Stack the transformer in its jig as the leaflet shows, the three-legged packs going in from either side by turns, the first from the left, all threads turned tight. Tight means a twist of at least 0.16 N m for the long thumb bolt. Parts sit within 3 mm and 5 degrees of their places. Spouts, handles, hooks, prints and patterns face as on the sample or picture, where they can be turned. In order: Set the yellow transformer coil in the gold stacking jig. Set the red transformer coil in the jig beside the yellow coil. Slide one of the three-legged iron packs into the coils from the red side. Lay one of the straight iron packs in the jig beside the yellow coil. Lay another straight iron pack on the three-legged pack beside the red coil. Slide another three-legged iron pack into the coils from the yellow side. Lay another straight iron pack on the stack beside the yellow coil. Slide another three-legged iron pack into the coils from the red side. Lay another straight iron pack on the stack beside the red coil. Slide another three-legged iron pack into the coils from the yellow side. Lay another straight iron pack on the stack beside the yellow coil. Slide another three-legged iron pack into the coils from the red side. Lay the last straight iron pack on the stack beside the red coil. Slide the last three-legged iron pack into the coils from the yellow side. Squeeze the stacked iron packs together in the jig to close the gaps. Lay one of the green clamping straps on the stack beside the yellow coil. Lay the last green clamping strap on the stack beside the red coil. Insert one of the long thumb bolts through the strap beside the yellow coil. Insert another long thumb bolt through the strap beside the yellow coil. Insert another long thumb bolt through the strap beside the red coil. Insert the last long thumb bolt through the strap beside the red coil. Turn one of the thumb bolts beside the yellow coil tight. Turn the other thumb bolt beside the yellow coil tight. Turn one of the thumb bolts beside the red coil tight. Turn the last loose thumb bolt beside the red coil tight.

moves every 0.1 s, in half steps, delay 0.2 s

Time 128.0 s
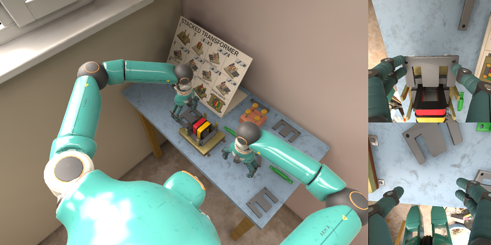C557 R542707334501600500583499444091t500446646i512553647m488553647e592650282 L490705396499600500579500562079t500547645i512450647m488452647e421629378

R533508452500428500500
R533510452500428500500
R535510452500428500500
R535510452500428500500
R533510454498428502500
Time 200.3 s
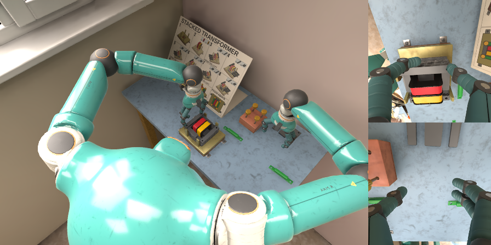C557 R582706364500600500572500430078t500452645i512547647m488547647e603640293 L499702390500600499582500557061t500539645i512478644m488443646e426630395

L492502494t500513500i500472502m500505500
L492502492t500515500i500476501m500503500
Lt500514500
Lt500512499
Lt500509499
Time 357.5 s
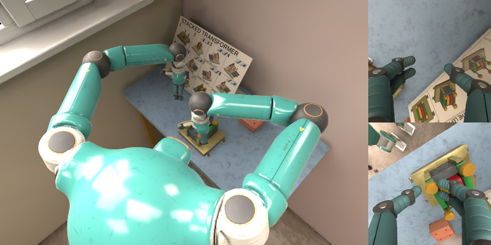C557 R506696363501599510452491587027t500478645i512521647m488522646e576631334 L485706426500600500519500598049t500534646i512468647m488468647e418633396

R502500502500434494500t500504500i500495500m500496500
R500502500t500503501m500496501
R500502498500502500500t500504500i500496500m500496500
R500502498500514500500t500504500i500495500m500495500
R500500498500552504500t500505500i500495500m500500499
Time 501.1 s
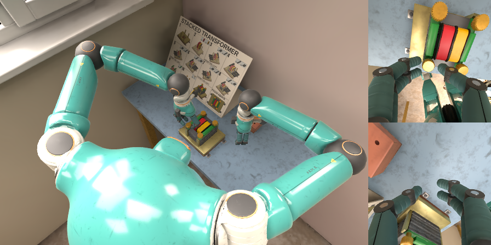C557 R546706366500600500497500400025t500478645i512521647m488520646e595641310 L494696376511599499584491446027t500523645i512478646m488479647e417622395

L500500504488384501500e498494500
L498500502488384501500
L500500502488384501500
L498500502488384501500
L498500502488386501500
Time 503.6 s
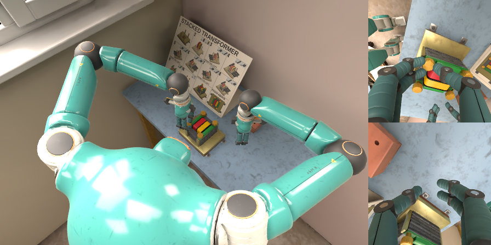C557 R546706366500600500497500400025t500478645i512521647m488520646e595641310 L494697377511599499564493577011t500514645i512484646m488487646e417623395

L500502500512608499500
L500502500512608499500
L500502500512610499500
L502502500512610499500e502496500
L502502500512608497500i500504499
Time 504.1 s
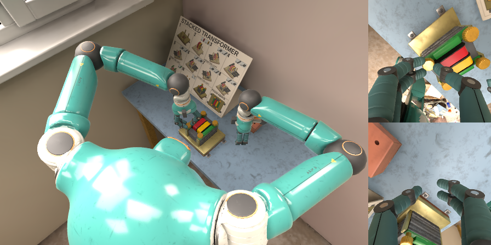C557 R546706366500600500497500400025t500478645i512521647m488520646e595641311 L494697376511599499598489485011t500514645i512484646m488488646e417623395

L502502500512608497500
L502502502512610497500
L502502502512610499500i500504499m500501500
L502502502512610497500e500496500
L504502502512602497500
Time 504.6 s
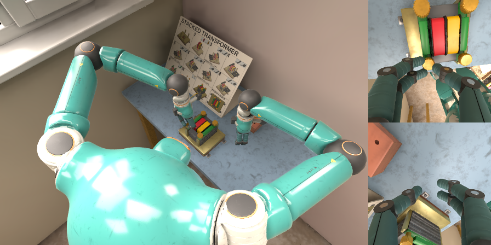C557 R546706366501600500497500400025t500478645i512521647m488520646e595641311 L493697375510599499538495408009t500513644i512483646m488490645e417623395

L506502502508564498500i500506498m500497501
L508500500502524498500
hold
hold
L508502500500496498500i500506499
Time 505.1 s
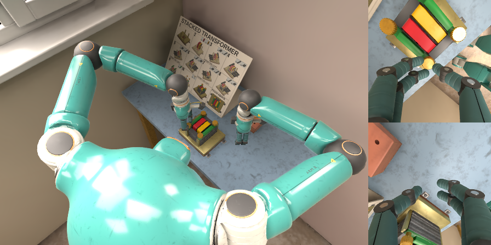C557 R546706366501600500497500400025t500478645i512521647m488520646e595641311 L492697376510599499490500401009t500513644i512482647m488492644e416622395

L508502500500494498500t500499500i500502500m500499501
L508500500500492498500t500501500i500499500m500499500
L508498500498488498500t500502500i500497500m500498500
L508498500496462498500t500504500i500496500m500496500
L510498501494434500500t500505500i500495500m500495500
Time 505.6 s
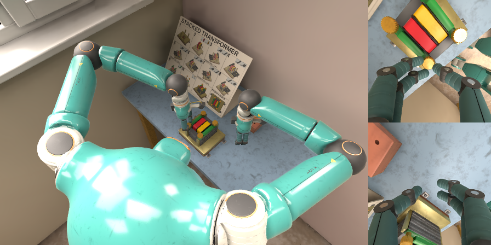C557 R546706366501600500497500400025t500478645i512521647m488520646e595641311 L492697376510599499496499400011t500514644i512481647m488492644e416622395

L508498500492420500500t500507501i500497500m500488502
L506500500492418500500t500504501i500501500m500489502e504496498
L504500500492418500500t500501501m500490502
L504500500494424502500m500497501
L502506500500452506500t500500501
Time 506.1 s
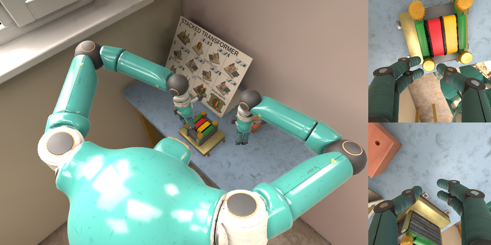C557 R546706366501600500497500400025t500478645i512521647m488520646e595640310 L494696376511599500561493421024t500521645i512478647m488480646e417622395

L502508498507484510500t500497500i500505499m500503500
L502506498508500508500t500495500i500506500m500504500
L502502500504504504500m500504500
L500500502502506500500t500495500i500505500m500504500
L498500500500506500500t500500499i500500499m500504500
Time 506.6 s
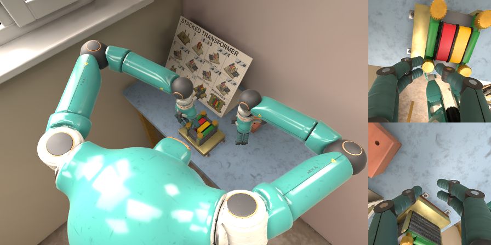C557 R546706366500600500497500400025t500478645i512521647m488520646e595641311 L494698376505600504576499435017t500517646i512483647m488482646e422622395

Lt500498499i500502499m500501500
Lt500486494i500511496m500508497
Lt500475488i500520492m500517493
L500500500t500468482i500526488m500523489
L500500500500506500500
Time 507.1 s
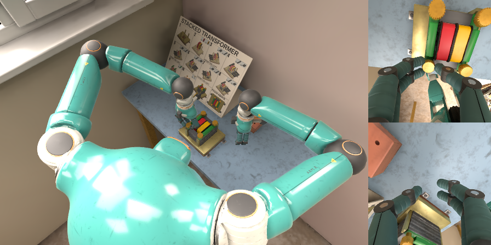C557 R546706366500600500497500400025t500478645i512521647m488520646e595641311 L494698376505600504574499433014t500516645i512485647m488485646e422622395

L500500500502532500500
L500500500504562502500
L498500500504576502500
L498498500504578502500e500492500
L498498500504580504500
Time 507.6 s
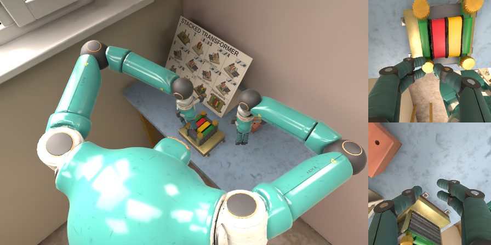C557 R546706366500600500497500400025t500478645i512521647m488520646e595641311 L494698375505600504543502410011t500514645i512486646m488486646e422622395

L498500500504574504500
L500498500502548502500
hold
hold
hold
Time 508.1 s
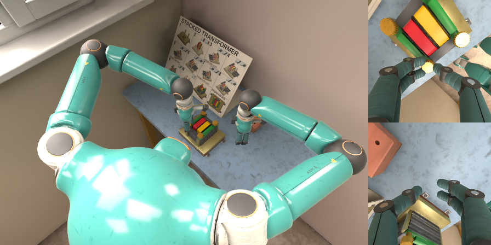C557 R546706366500600500497500400025t500478645i512521647m488520646e596641311 L494698375505600504495504400011t500514644i512485646m488486646e422621395

hold
L500500500500498500500t500477489i500519492m500517493
L500498500500496498500t500492497i500507498m500506498
L500496502496494496500t500501500i500499500m500499500
L500496502494486494500t500502500i500498500m500498500
L502496500492448494500t500503500i500497500m500497500
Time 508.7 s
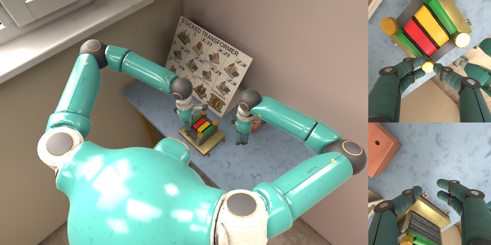C557 R546706366500600500497500400025t500478645i512521647m488520646e596641311 L494698375506600503499503400014t500516645i512484647m488485646e421621395

L502498500492408498500t500502499
L502500500490390499500m500498499e502496498
L502502500492394500500t500496500i500505499m500504500
L502502500498436502500t500497501i500506500
L500504500504480506500m500499501
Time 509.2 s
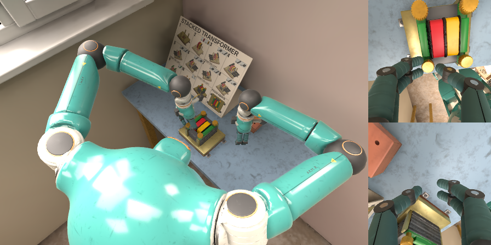C557 R546706366500600500497500400025t500478645i512521647m488520646e595641311 L494697376508600501562496422020t500519644i512482647m488481646e420622395

L500502500504500504500t500497499i500504499m500503499
L500504498502506502500t500484493i500512495m500513495
Lt500474485i500521489m500522490
L500502500t500471483i500524488m500524489
Li500525488m500524489
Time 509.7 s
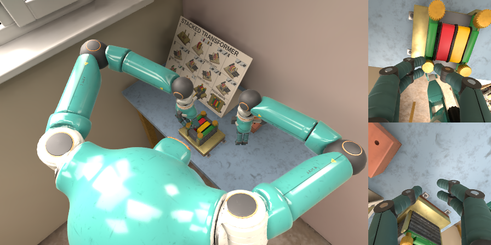C557 R546706366500600500497500400025t500478645i512521647m488520646e595641311 L494698376505600504574499433012t500514644i512486646m488484646e422621395

hold
L498502500500506500500t500475487i500522490m500521491
L498502500502534502500t500481491i500517493m500517494
L498502500504562502500t500479490i500519492m500518493
L498502500504576502500t500476488i500521491m500520492
L498502500504580504500t500473485i500524488m500522490
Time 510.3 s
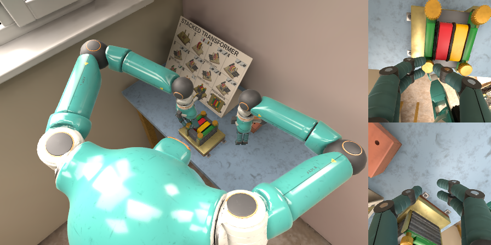C557 R546706366500600500497500400025t500478645i512521647m488520646e595641311 L494698376505600504562500422012t500514644i512486646m488485646e422621395

L498502500504582504500t500472484i500525488
L496502500504578502500m500523489e500492500
L498502500504552502500
hold
hold
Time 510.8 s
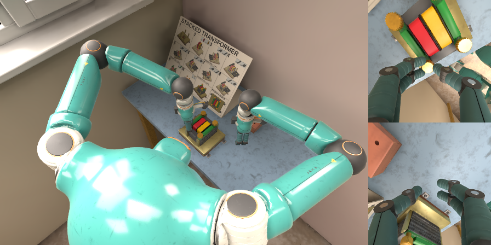C557 R546706366500600500497500400025t500478645i512521647m488520646e595641311 L494698375505600504499504400011t500514644i512485647m488486646e422620395

hold
Lt500479489i500520491m500516493
Lt500492497i500507498m500506498
Lt500501500i500499500m500499500
Lt500502500i500498500m500498500
Lt500503500i500498500m500496500
hold
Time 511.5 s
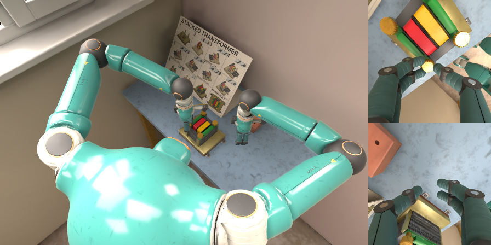C557 R546706366501600500497500400025t500478645i512521647m488520646e595641311 L493698375505600504496505400014t500516644i512483647m488486646e422620395

Li500499500
L502500500i500499500m500497500
hold
L500500500500496500500t500499500
L500500500500490500500
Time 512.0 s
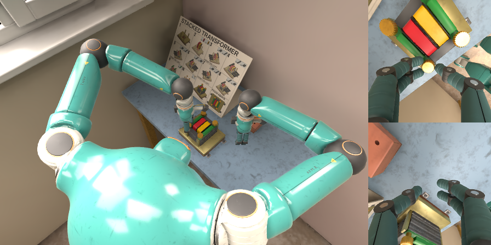C557 R546706366500600500497500400025t500478645i512521647m488520646e596641311 L494698375505600504495505400019t500518644i512481647m488482646e422620395

Lt500501500i500499499
Li500499500
hold
Lt500502501
R500498498t500496500i500504500m500504500 L500496500t500502501m500499501
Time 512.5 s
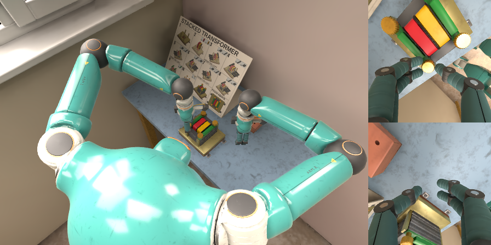C557 R546706366500600500497500400025t500478645i512521647m488520646e596641311 L494698375505600505499505400021t500519644i512480647m488481646e422620395

R507482484t500487500i500513500m500513500 L500482500t500502501
R516462469t500479500i500521500m500521500 L500468504t500506501i500496500m500495501
R523444455t500481500i500519500m500519500 L493466520t500514500i500488499m500487500
R523438447t500488500 L488470539498498502500t500521500i500480500m500479500
R521442453e521454447 L480480563t500519500i500481500m500481500
R518454463500500502500e512462457 L475488581496500502500m500487500
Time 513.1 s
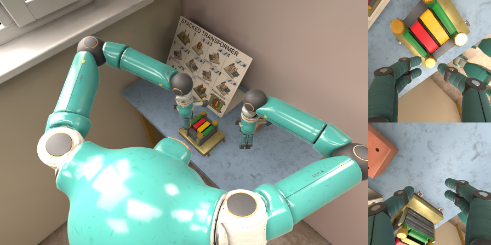C557 R549697358500600500497500400064t500459646i512539647m488539647e600633301 L493692378505600505499505400037t500528646i512474647m488474647e419617395

R509474480e507478474 L471494588496500504500
R502494494 L471498590
L473498591498500504500
L473498587i500499500
L478500575498500502500
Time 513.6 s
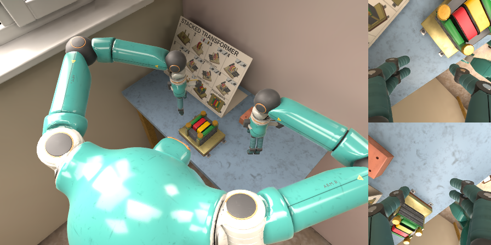C557 R552689352500600501497501400070t500456646i512543647m488543646e602628295 L486689401502600501500501400069t500543646i512458647m488458647e411618395

L483500557
L492500532
L497500510
hold
hold
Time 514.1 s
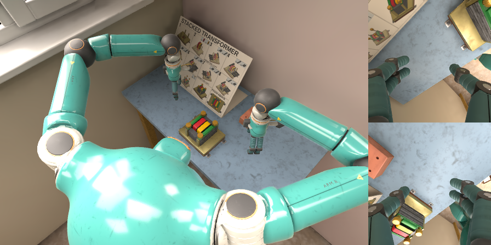C557 R552689352500600501497501400070t500456646i512543647m488543646e602628295 L481689416501600499500500400069t500544646i512457647m488457647e410620395

hold
hold
hold
hold
hold
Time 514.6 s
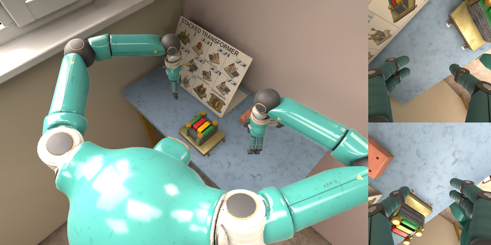C557 R552689352500600501497501400070t500456646i512543647m488543646e602628295 L481689416501600500500500400069t500544646i512457647m488457647e410620395

hold
hold
hold
hold
hold
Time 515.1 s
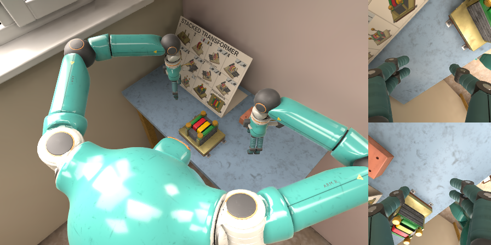C557 R552689352500600501497501400070t500456646i512543647m488543646e602628295 L481689416501600500500500400069t500544646i512457647m488457647e410620395

done
